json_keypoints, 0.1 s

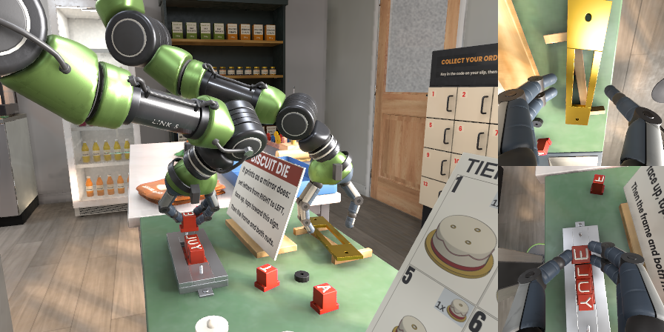R 308 98 81, -10 60 -80, 98 17 0, 21, tips 0 -19 145, 12 19 146, -12 18 147. L 596 97 47, 0 0 -100, 100 3 0, 71, tips 0 45 145, 12 -43 146, -12 -44 146. Base. Camera 344 -605 328, 12 97 -21, 99 -12 -2
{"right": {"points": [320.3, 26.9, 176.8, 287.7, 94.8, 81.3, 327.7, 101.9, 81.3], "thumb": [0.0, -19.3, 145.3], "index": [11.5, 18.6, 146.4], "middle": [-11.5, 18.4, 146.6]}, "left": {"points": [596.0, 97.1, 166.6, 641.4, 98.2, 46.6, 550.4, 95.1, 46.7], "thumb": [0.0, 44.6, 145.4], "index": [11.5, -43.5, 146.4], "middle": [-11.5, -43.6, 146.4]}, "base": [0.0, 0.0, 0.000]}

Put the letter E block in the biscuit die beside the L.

{"right": {"points": [320.4, 25.7, 156.2, 295.1, 94.9, 60.5, 320.5, 99.4, 60.6], "thumb": [0.0, -11.1, 142.9], "index": [11.5, 11.8, 144.5], "middle": [-11.5, 10.7, 143.9]}, "left": {"points": [596.1, 97.2, 166.6, 641.7, 98.3, 46.5, 550.2, 95.2, 46.6], "index": [11.5, -43.8, 146.4], "middle": [-11.5, -43.6, 146.3]}, "base": [0.2, 0.0, 0.000]}
